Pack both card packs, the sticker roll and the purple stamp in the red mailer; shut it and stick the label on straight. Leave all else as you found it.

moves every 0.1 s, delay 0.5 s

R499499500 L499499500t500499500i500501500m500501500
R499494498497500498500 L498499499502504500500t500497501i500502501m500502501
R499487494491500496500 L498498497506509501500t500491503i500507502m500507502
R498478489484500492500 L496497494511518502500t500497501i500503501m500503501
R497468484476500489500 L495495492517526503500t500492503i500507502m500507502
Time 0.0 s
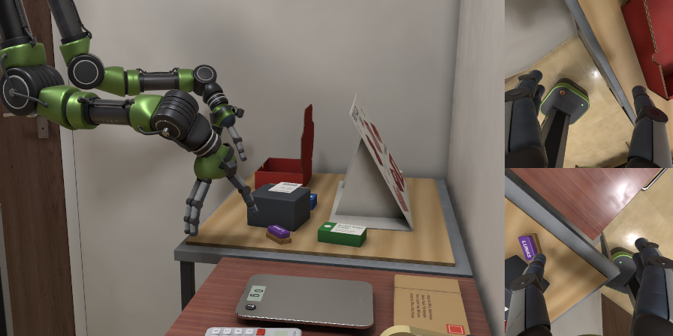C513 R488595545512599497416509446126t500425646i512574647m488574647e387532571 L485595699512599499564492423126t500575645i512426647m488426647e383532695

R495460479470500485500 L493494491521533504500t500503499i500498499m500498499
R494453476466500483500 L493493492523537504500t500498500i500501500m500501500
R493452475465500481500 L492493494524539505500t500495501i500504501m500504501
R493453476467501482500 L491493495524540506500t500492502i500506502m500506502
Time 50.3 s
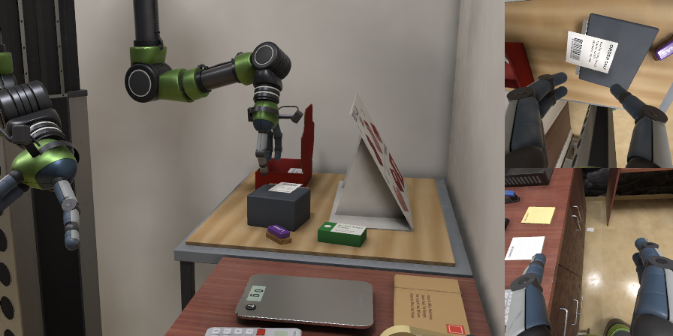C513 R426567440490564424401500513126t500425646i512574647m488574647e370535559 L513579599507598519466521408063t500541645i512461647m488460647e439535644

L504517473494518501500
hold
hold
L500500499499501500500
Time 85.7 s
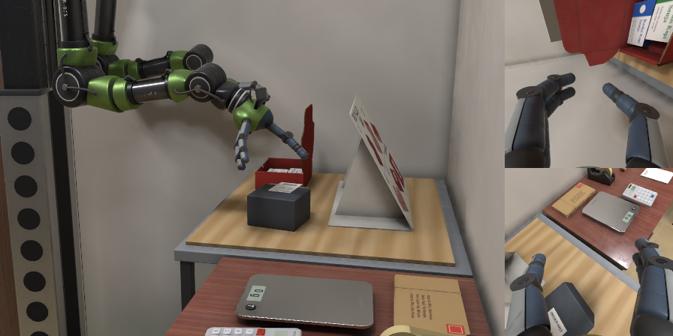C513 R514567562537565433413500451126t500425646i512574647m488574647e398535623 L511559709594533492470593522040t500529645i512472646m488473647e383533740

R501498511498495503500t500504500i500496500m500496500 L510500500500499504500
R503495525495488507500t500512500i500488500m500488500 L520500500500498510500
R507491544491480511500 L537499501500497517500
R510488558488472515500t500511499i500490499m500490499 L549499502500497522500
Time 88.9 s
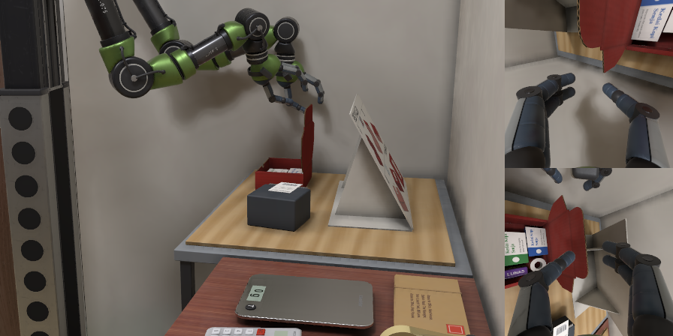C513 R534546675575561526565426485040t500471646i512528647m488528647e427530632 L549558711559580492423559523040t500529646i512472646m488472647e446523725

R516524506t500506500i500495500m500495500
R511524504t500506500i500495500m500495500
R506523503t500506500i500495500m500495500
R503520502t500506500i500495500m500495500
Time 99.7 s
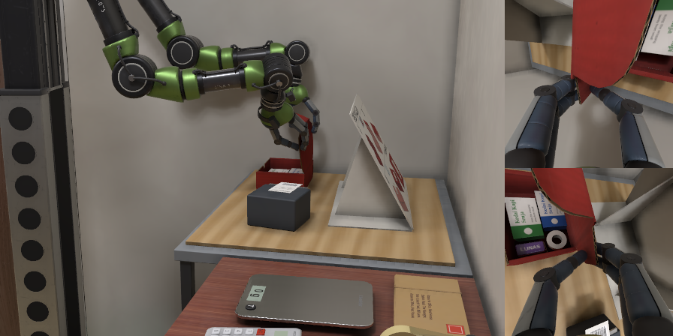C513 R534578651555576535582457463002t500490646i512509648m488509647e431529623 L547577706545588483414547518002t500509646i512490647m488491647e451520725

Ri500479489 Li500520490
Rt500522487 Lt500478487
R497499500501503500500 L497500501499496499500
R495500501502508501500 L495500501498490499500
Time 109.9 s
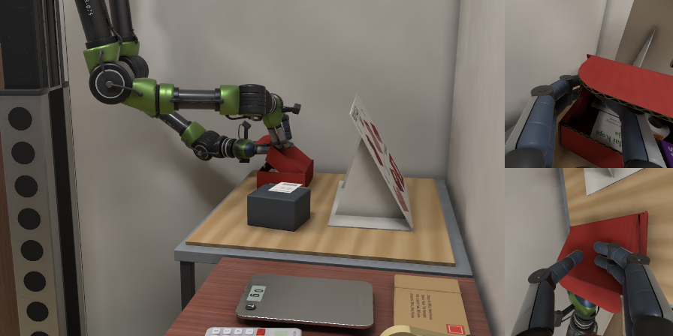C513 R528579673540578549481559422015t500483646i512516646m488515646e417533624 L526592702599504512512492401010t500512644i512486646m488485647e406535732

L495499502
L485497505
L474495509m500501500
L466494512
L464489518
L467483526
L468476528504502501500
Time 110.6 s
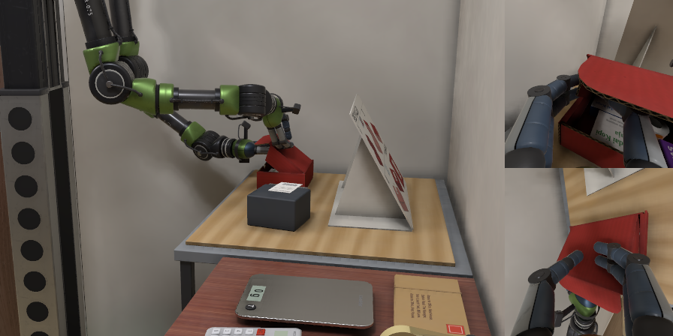C513 R528579673540578549481559422016t500483646i512516646m488516647e417533624 L526592702599504512512492401016t500517645i512484646m488483646e405535732

L466471520510505502500
R497503501m500501500 L463469507518510503500
R495510502 L461468494526514502500
R493517504 L464470485532518501500
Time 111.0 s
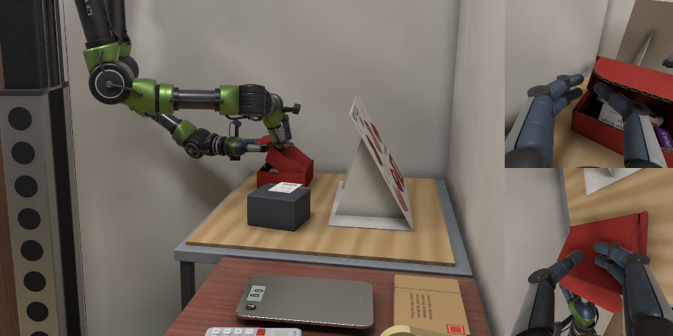C513 R528579673540578549481559422016t500483646i512516646m488516647e417533624 L518590705599504512512492401015t500517645i512484646m488484646e396535734

R492523505 L471475478536521499500
R492525506m500502500 L481481473538523499500
R493525506 L493487471538525500500
R495520505 L503492470538526501500
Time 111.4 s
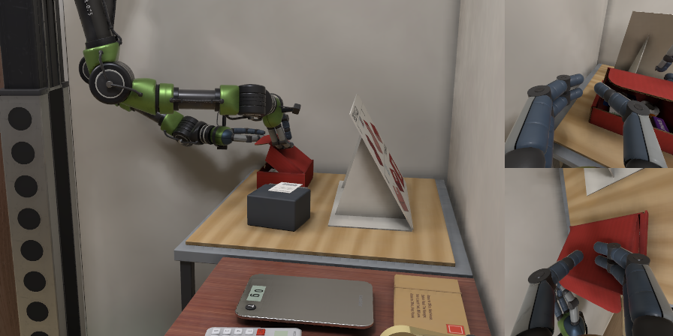C513 R528579673540578549481559422016t500483646i512516646m488516647e417533624 L508583712600506508508500400015t500517645i512484646m488484646e380533736

R496513504m500503501 L512495471537527502500
R502505502 L518497473536528503500
R512498500m500503502 L522498476536528504500
R523493499 L521499480536529504500
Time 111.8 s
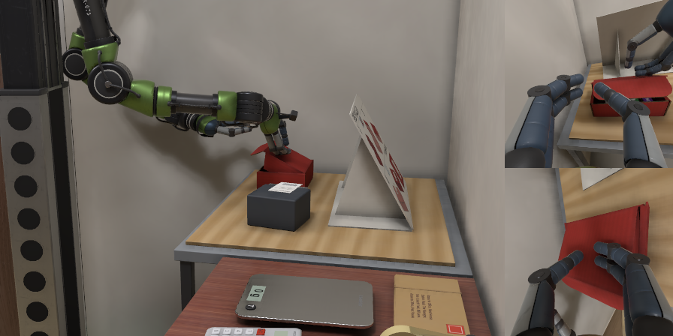C513 R526585674540578549481559422015t500483646i512516646m488515646e417533624 L498574706599506489488533406015t500517645i512484646m488484646e368529737

R531491498m500503501 L517500484535529504500
R535491498 L512500488534529504500
R538496499 L506501491531528505500
R539499500 L501501494528526505500
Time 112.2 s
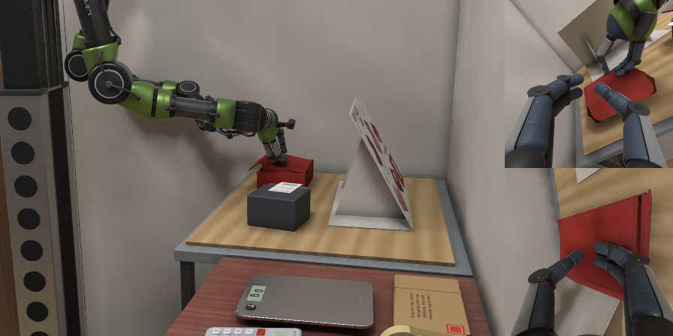C513 R525590676540578549481559422015t500483646i512516646m488515646e417533625 L500572695593515466465565433015t500517645i512484646m488484646e372530737

R537503501m500499500 L499501497522521504500
R530503501 L498500498516515503500
R519502501m500498500 L498500499509509502500
hold
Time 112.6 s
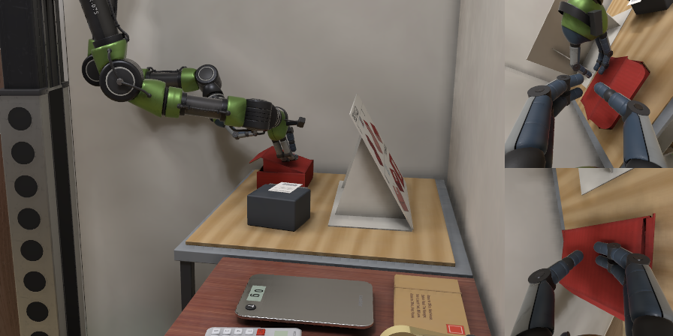C513 R533588675540578549481559422016t500483646i512516646m488517647e424532625 L506573689579534448447581474015t500517645i512484646m488484646e386534735

hold
hold
L499499500
hold
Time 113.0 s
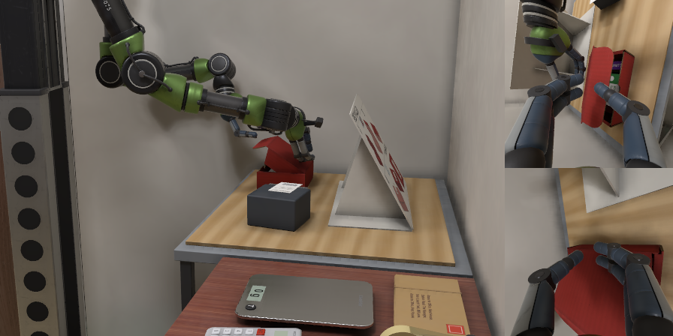C513 R544588675540577549481559422016t500483646i512516646m488517647e437527626 L506574688563551442442581508015t500517645i512484646m488484646e396535734

hold
hold
R500500500
hold
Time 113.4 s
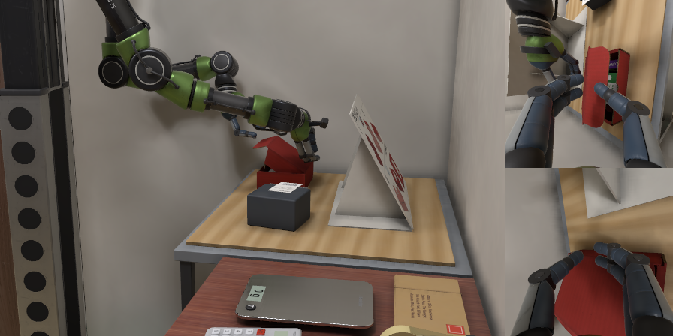C513 R547589675540578549481559422016t500483646i512516646m488516647e440525627 L506574687561554442441580514015t500517645i512484646m488484646e397535734

hold
hold
R500506499 Lt500504500i500496500m500496500
R500512499 L500498500t500513500i500488500m500488500
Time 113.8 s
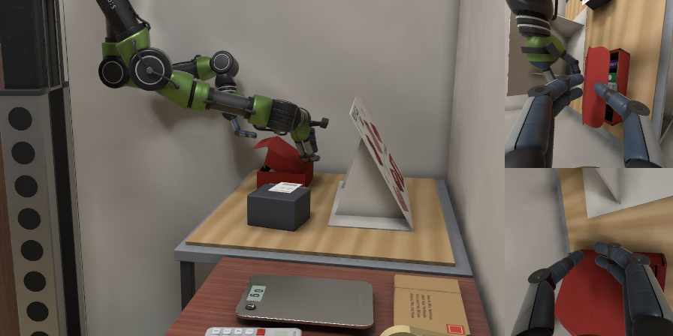C513 R547589675540578549481559422016t500483646i512516646m488516647e441525627 L506574687561554442441580514015t500517645i512484646m488484646e398535734

R501516499 L504491498t500512500
R501517499 L510485497
R500512500 L513489496
R500507500499499500500 L512500496
L509511497500499500500
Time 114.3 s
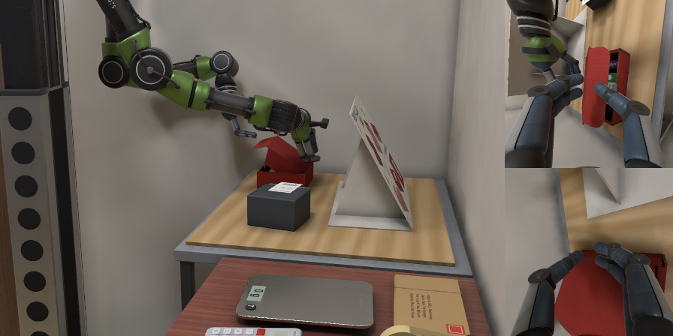C513 R547589675540578549481559422016t500483646i512516646m488516647e441525627 L506574687561554442441580514017t500517645i512484646m488484646e398535734

L506518498
R497501500500500500500m500502500 L504520499
Rm500503500 L502520499
L502518499
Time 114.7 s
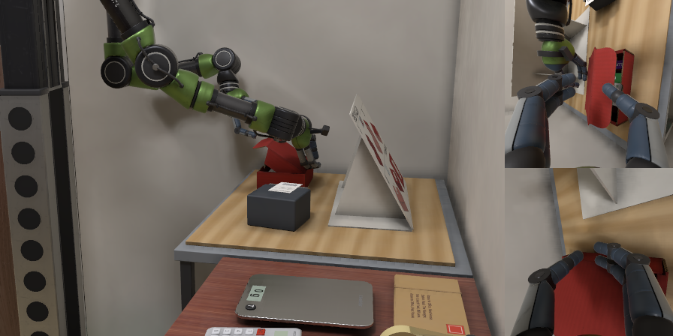C513 R548594675540577549481559422015t500483646i512516646m488515647e445523627 L508571687561554442442580514039t500529645i512473646m488473646e400535733

Rm500504501 L503518499
Rm500505501 L504517499501500501500
L506516499501500503500
Rm500506501 L507514498502500506500t500501501
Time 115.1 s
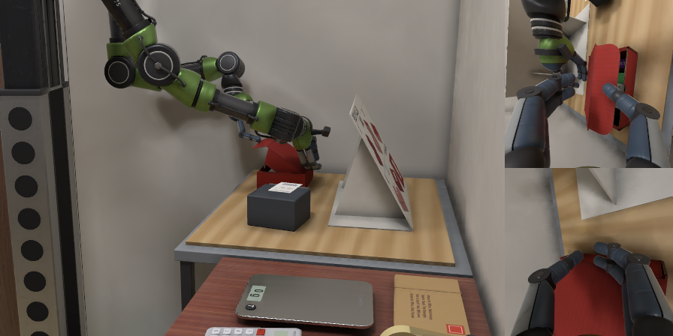C513 R548595675539578549482559421014t500483646i512516646m488514646e446523627 L511575686561554442441580513040t500529645i512472646m488472646e402535733

L508513498502500508500
Rm500506502 L509511498502500509500
Rm500506502 L509510498502500509500t500502500
Rm500507502 L508507498502500510500
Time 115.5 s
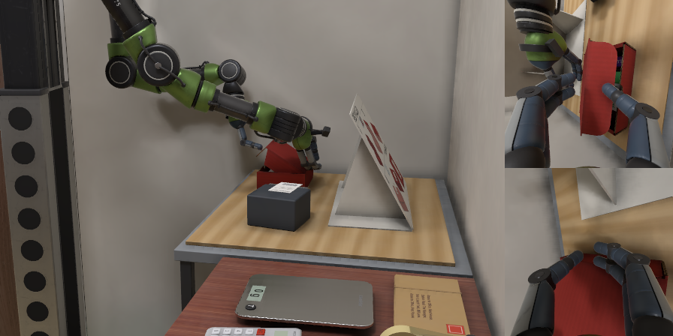C513 R548595675540578549482559421014t500483646i512516646m488514646e446523627 L512581686561554442441580513039t500528645i512472646m488472646e404535732

L507506498503500510500t500501500
L507504497503500510500
L507504497503500509500
Rm500507502 L507504497502500510500
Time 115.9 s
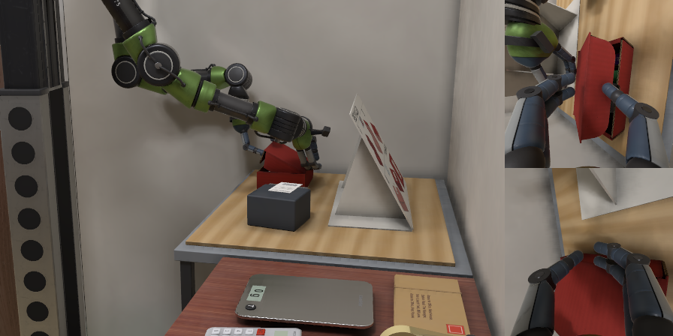C513 R548595675540578549482559421015t500483646i512516646m488514646e446523627 L514585685557560443436575515039t500529646i512472646m488472646e409535731

L507504498502500509500t500499500
Rm500507502 L505506498502500509500
L501509499502500507500
L498510499502499505500
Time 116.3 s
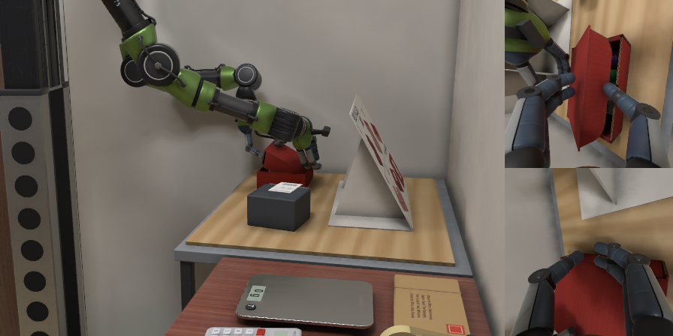C513 R548595675540578549482559421015t500483646i512516646m488515646e446523627 L517588685550567445428568516041t500530645i512472646m488472646e417534730

L495509499503499503500
Rm500507501 L493507498504498501500t500498500
L492505496504497499500
L491504495504497498500t500497500i500502500m500502500
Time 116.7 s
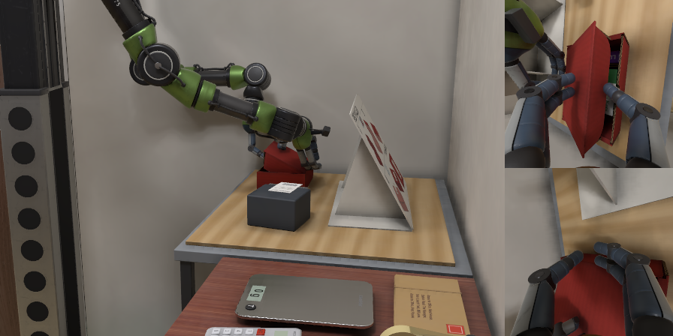C513 R548595675540578549482559421015t500483646i512516646m488515647e446523627 L518589684543573446422560518041t500530645i512472646m488472646e424532728

L490504495504497498500t500494498i500504499m500506499
L490504495505497497500t500495499m500508499
R497501499 L489504495505497497500t500497499
L489507495504497498500m500509499
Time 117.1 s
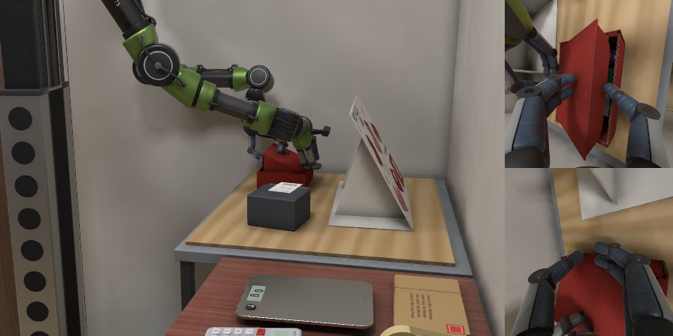C513 R548595675540578549482559421015t500483646i512516646m488516647e446523627 L518592684540576449419555519042t500531646i512472646m488470646e425532728

R497500499 L488512497m500506499
R497493499 L489516498t500503501i500502500
R497485499m500507502 L490519498t500506502i500501500m500505499
R498476499 L491522498t500509503i500500501m500505499
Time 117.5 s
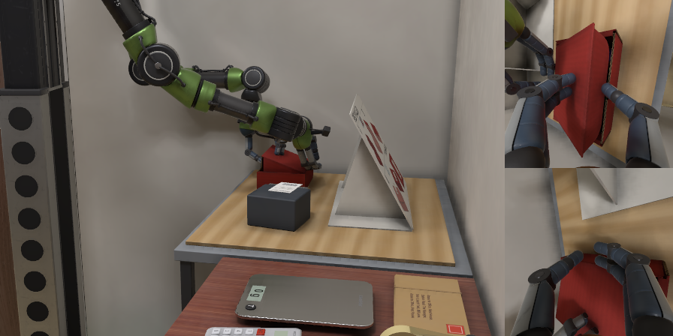C513 R548595675540578549482559421015t500483646i512516646m488516647e446523627 L516593684544577454420556519039t500527645i512473646m488468647e422532727

R499471499m500499500 L493523498m500505499
R501471500m500495499 L494521498i500501500
R501475500m500494498 L496519498t500518507m500506500
R502483500 Li500502499
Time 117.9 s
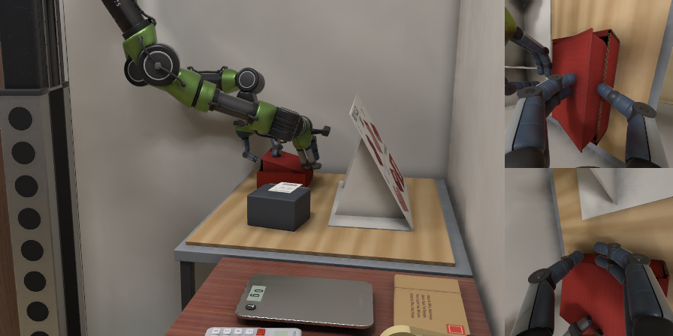C513 R548594675540578549482559421016t500483646i512516646m488517647e445523627 L514594683547578458421558518031t500519642i512474646m488468647e419533728

hold
R501497499m500499500 Lm500507499
hold
hold
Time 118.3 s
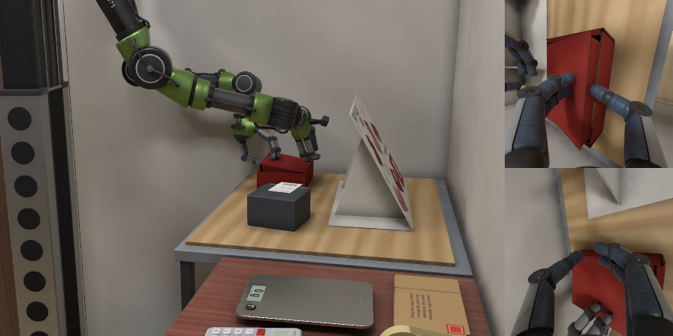C513 R547587675540578549482559421018t500483646i512516646m488520648e441525627 L512597683547577458421558518024t500510638i512471647m488465647e418533728

Li500502500
hold
hold
R502501499
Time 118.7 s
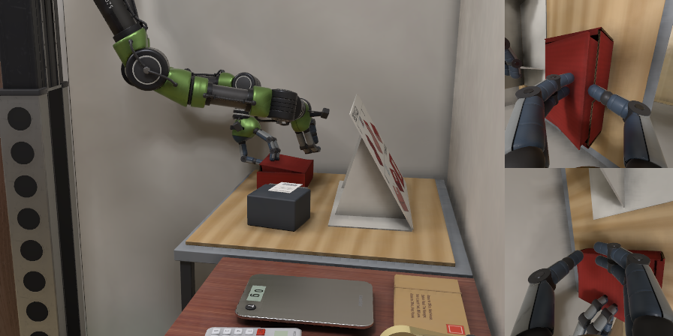C513 R547582676540578549482559421016t500483646i512516646m488516646e440526626 L512597683547577458421558518023t500508637i512471647m488464647e418533728

R503501499
L498515498501500501500
hold
R502501499
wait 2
L499508498501500504500t500522508
L498502499501500506500i500501499
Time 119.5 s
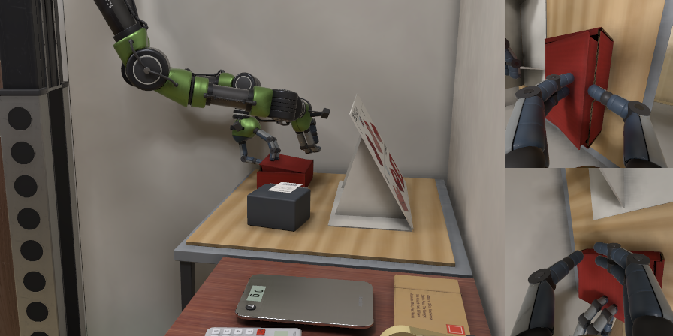C513 R548582675540578549482559421016t500483646i512516646m488516647e440526626 L512597683548577458421559518023t500507637i512470647m488464647e418533728

L498497499502500509500t500523509i500500499m500506500
L497494499502500510500t500522508i500499500
L496494500502500511500t500522507
L495495500502500511500t500524506
L494497500502501509500t500525505i500499500
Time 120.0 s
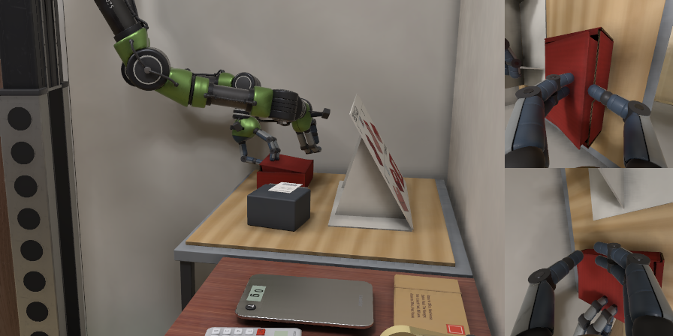C513 R548583675540578549482559421016t500483646i512516646m488516647e440525626 L512597683547578458420558518023t500508637i512471647m488464647e418533728

Lt500525504
Lt500504501
L498500500500500501500t500494499m500501499
L499500500
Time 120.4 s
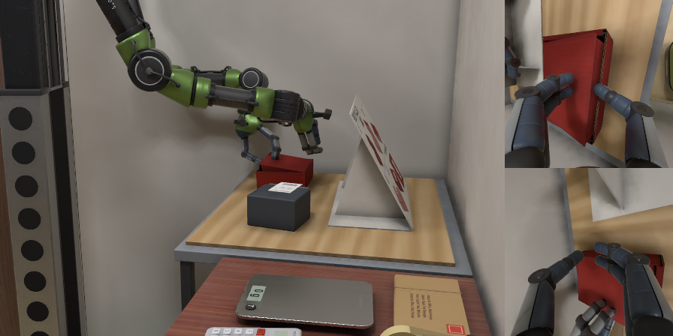C513 R549583675539578549481559421016t500483646i512516646m488516647e440526626 L513595683539583460415550519030t500517642i512470646m488469647e422533727

Lt500495499
L499500500
L498504500t500499500
L498509500
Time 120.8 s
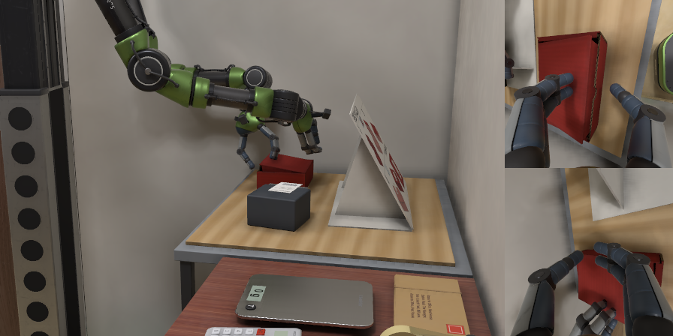C513 R548583675539578549482559421016t500483646i512516646m488516647e440526626 L511595683534586461413544521053t500539646i512470646m488469647e425532726

L497514500m500502500
L498516501
L498516501
L498514501
L498510500m500503500
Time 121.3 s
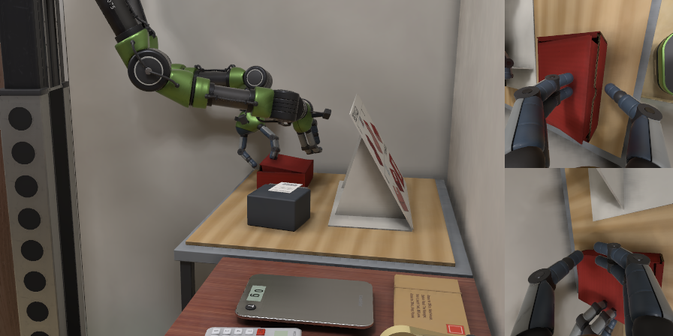C513 R548583675539578549482559421016t500483646i512516646m488516647e440526626 L511595683534586461412544520046t500532645i512469646m488469646e425532726

Lm500503501
hold
Lm500506501
hold
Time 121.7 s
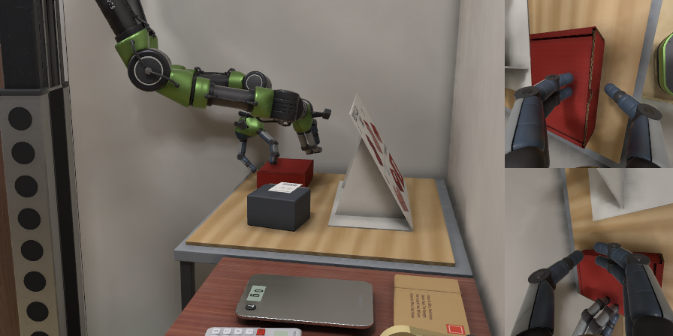C513 R548583675539578549482559421016t500483646i512516646m488516647e440526626 L511599683534586461412544520046t500532645i512469646m488468646e425532726

Lm500507501
Lm500508501
hold
R499500499499500500500t500496500i500504500m500504500 L498505501
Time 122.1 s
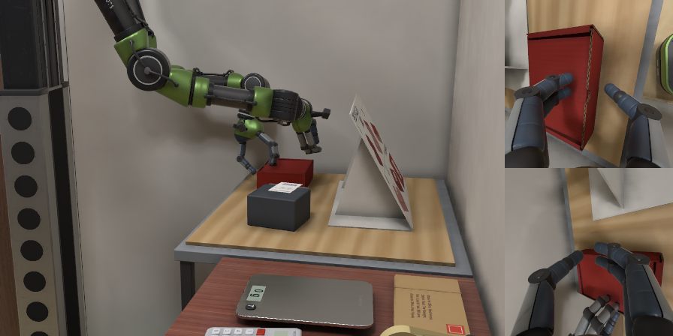C513 R548583675540578549482559421016t500483646i512516646m488516647e440526626 L510600683535585461413545520047t500532645i512469646m488466646e424532726

R497500490494500501500t500494500i500506500m500505500 L496496501m500509501
R494500479486500503500 L492486502m500509501
R490500464476501505500m500503500 L489473502
R486498453468502507500 L487463502m500508500
R483495445462504508500 L487461502m500498499
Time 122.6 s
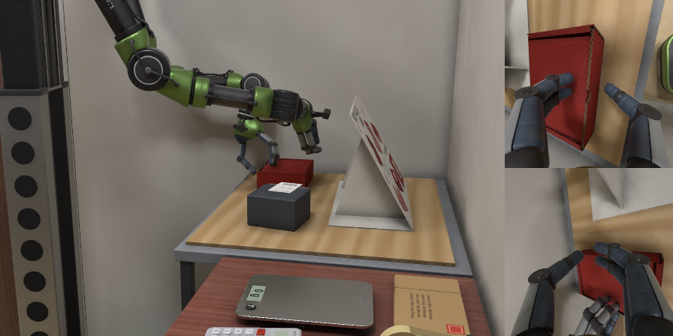C513 R548583675540578549482559421016t500483646i512516646m488516647e440526626 L511600683536585461413546520047t500532645i512469646m488467646e424532726

R481494441459506508500 L488466502m500495499
R481492438457508508500 L492477502m500494499
R481493437456510508500 Lm500496500
R480493435455510508500
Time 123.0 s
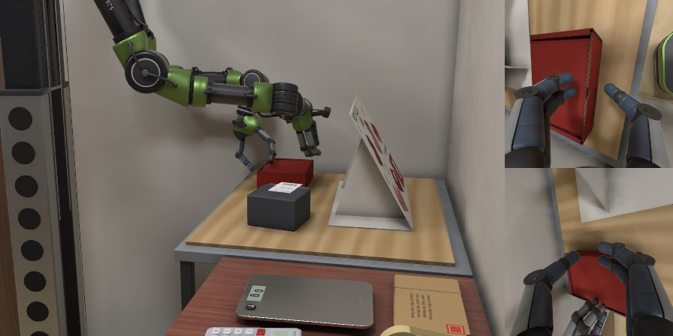C513 R547583668537585537480546413027t500477646i512521646m488521647e438527626 L509596684534586461413544520043t500532645i512469646m488475647e423532726

R479494435455509508500
R477495436456507508500
R476495440459504508500
R478496450466502507500 L498499500
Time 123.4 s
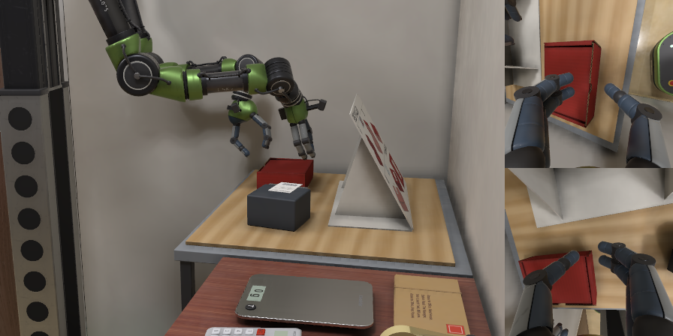C513 R541582650530595497473505404027t500477646i512522646m488522647e434529626 L506586684534586461412544520045t500532645i512469646m488471646e419533727

R483497462474501506500
R489498476483500504500
R494499488
hold
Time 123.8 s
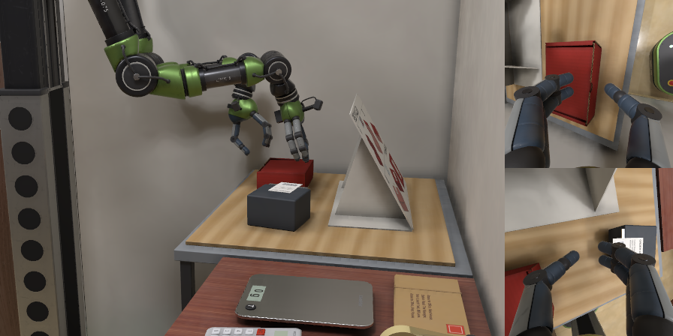C513 R535581629520586453466461414027t500477646i512522646m488522647e432529627 L506586685534586461412544520045t500532645i512469646m488470647e419533727

hold
hold
hold
hold
